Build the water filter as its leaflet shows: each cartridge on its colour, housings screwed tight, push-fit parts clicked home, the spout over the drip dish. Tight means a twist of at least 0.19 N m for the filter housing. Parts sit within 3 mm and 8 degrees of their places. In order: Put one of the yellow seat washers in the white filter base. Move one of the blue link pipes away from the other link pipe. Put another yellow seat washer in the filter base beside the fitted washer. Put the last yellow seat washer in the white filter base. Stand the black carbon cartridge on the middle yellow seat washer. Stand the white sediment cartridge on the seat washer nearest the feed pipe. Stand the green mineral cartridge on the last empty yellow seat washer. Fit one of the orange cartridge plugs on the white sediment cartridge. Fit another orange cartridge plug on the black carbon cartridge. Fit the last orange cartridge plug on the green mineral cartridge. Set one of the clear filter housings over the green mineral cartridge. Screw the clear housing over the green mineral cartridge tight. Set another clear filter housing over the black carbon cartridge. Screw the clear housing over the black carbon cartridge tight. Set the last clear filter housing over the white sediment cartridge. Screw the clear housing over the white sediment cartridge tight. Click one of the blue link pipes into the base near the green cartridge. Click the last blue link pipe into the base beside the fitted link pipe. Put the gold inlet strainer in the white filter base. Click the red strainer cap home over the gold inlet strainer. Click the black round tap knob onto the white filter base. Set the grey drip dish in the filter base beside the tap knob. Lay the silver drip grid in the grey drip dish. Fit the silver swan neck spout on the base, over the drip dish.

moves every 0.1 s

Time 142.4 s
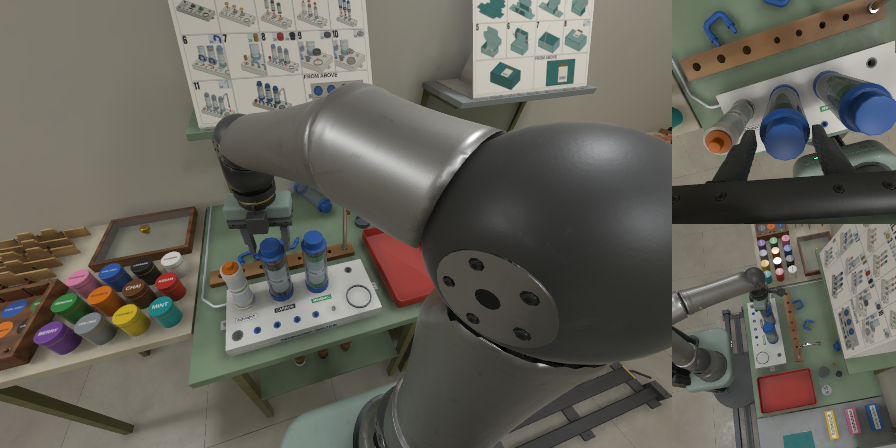C544 R466602337500600500598500519058e523522270

R500500500500447500500
R500500500500447500500
R500500500500447500500
R500500500500447500500
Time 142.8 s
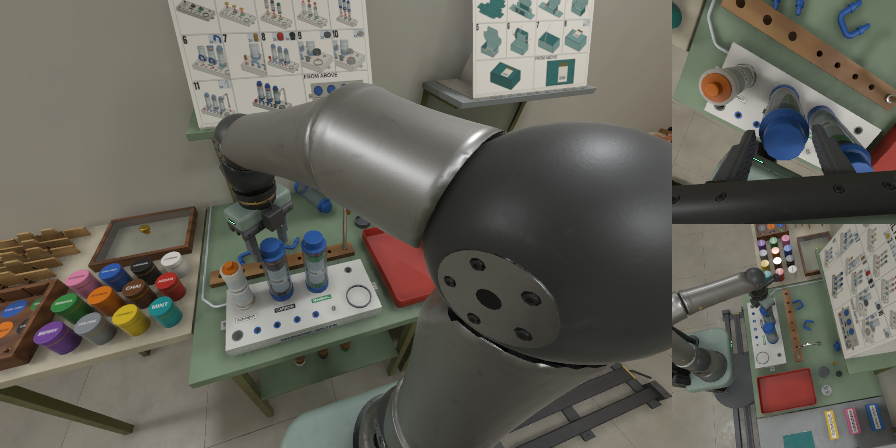C544 R466602337500600500554500584058e523522270

R500500500500447500500
R500500500500447500500
R500500500500447500500
R500500500500447500500
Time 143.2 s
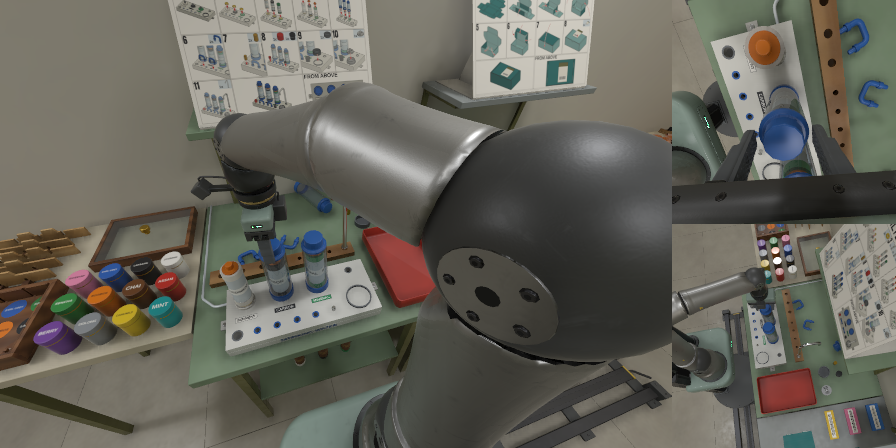C544 R466602337500600500476500597058e523522270

R500500500500447500500
R500500500500447500500
R500500500500447500500
R500500500500447500500
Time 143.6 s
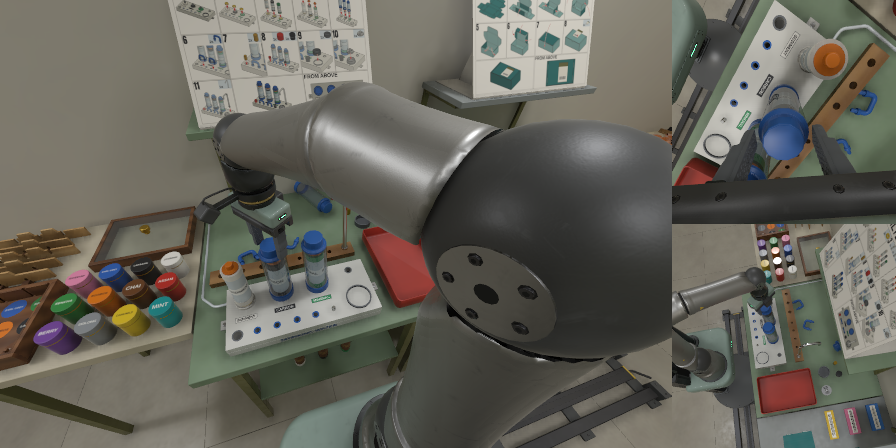C544 R466602337500600499413500549058e523522270

R500500500500451500500
R500500500500470500500
R500500500500489500500
hold
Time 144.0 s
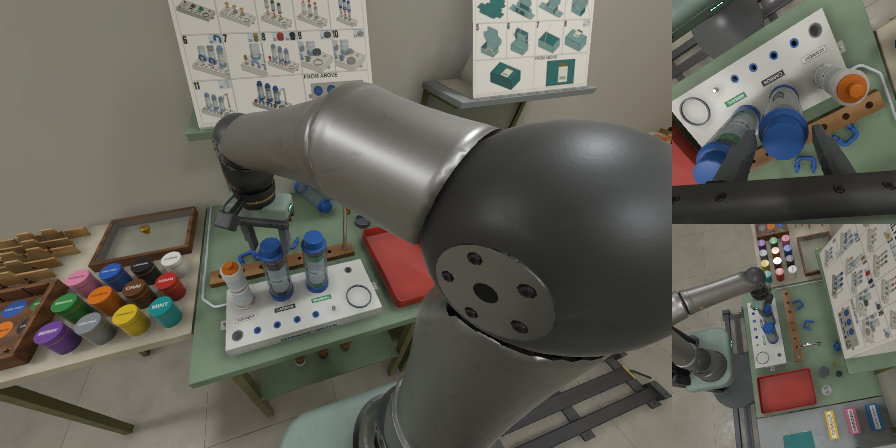C544 R466602337500600499401500513058e523522270

R500500500500501500479
hold
hold
hold
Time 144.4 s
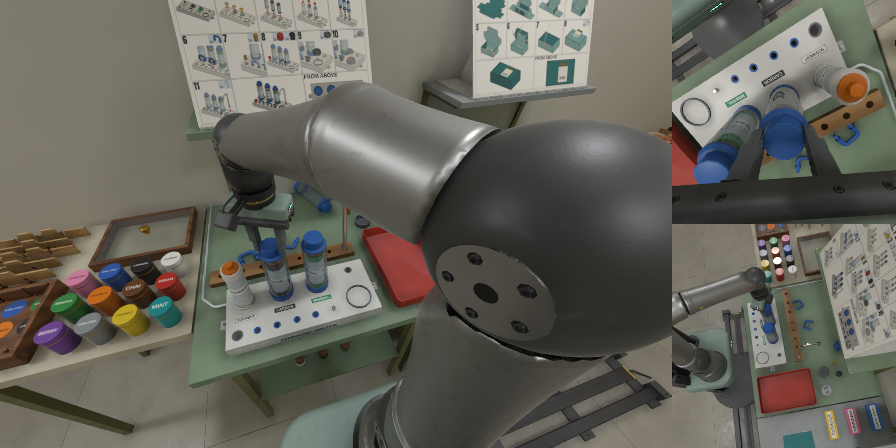C544 R466602337500600499401501514040e523522270

R500500500500503500500
R500500500501522500500
R500500500501542500500
R500500500500550500500
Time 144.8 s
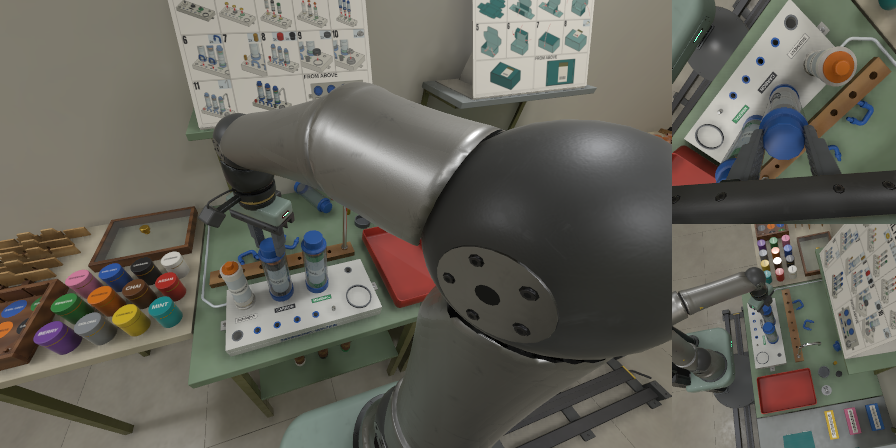C544 R466602337500600500416500554040e523522270

R500500500500552500500
R500500500500553500500
R499500500500552500500
R499500500500552500500
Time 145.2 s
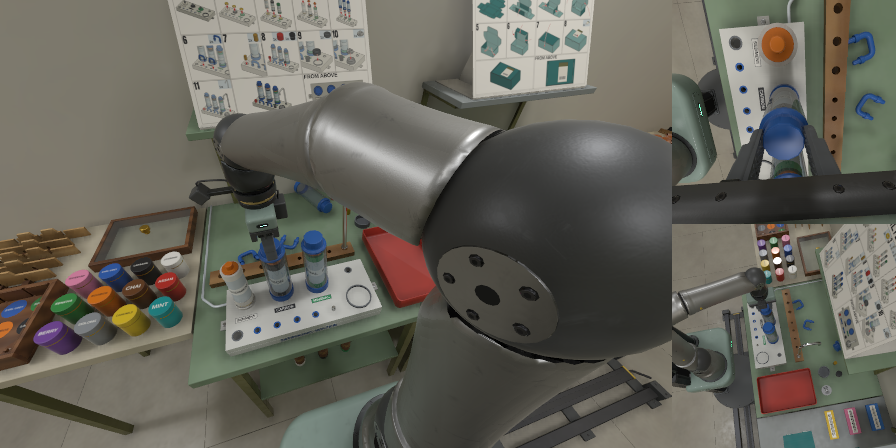C544 R466602337500600500480500598040e523522270

R500500501500552500500
R500500501500552500500
R500500501500552499500
R499500501500552499500
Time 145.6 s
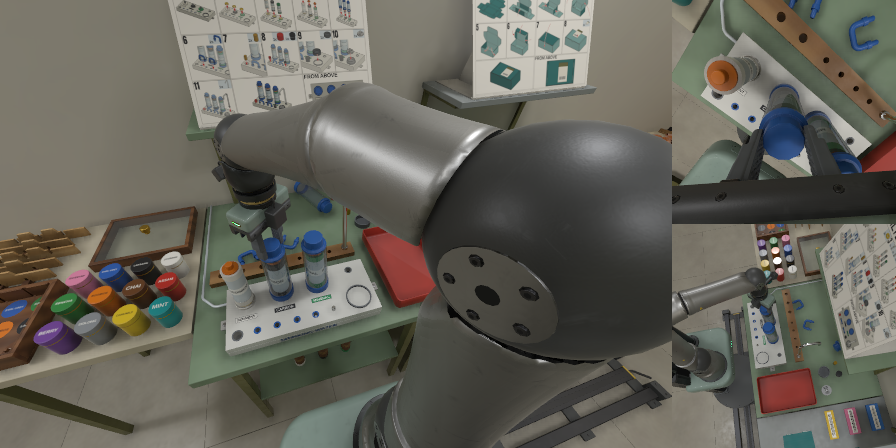C544 R466602337500600500556500583040e523522270

R499500501500552500500
R500500501500553500500
R500500501500552500500
R500500501500552500500
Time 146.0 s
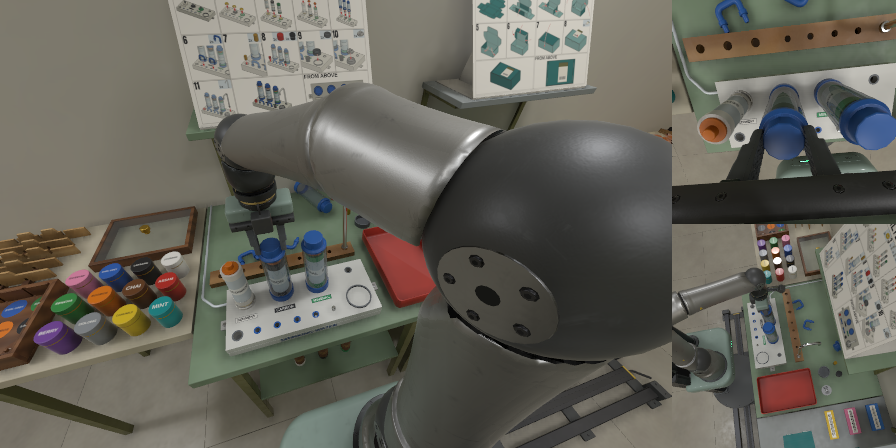C544 R466602337500600500598500518040e523522270

R500500501500552499500
R500500501500552499500
R500500501500552499500
R500500501500552499500
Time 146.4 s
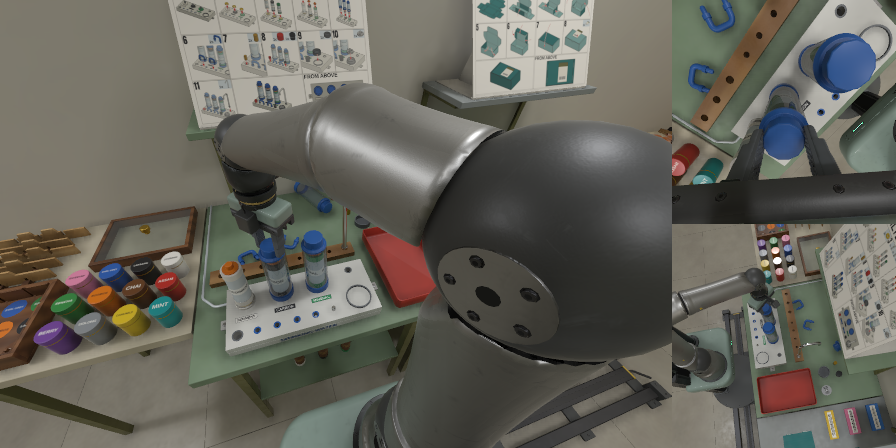C544 R466602337499600500581500442040e523522270

R500500501500552499500
R500500501500552499500
R500500501500553499500
R500500500500552499500
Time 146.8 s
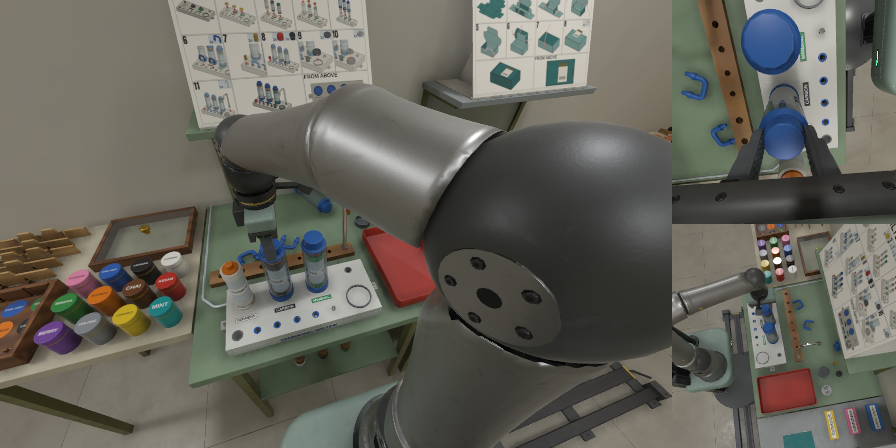C544 R466602337500600500514500401040e523522270

R500500500500548499500
R500500500499530500500
R500500500499510500500
hold
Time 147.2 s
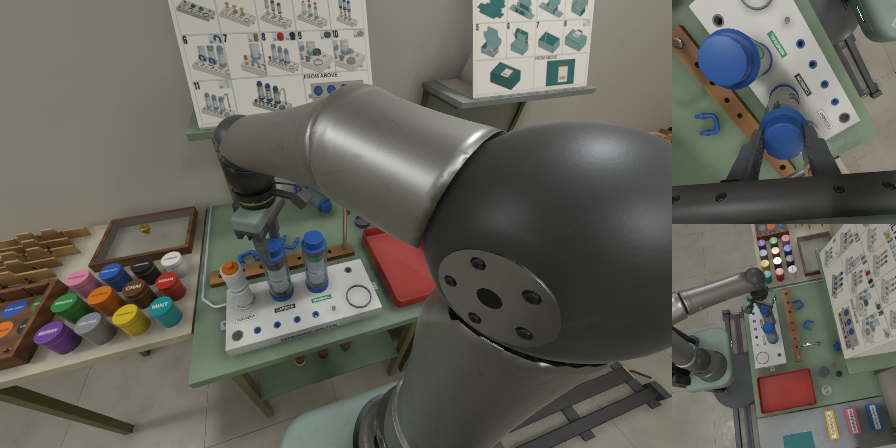C544 R466602337500600500478500402040e523522270

hold
R500500500499500500517
hold
hold
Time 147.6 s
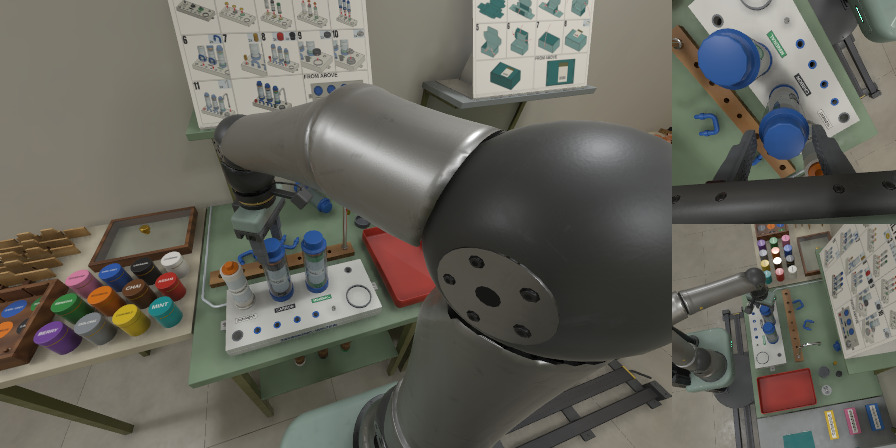C544 R466602337500600500478500402057e523522270

R500500500500500500500
R500500500500488500500
R500500500500467500500
R500500500500453500500
